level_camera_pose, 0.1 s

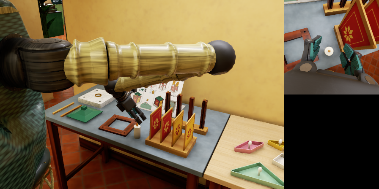R -21 589 1045, 46 85 26, 49 0 -87, 68. Base. Camera 718, 0 41 91, 100 0 0
R495647511546585526549500413068 B500500500

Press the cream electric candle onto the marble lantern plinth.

hold
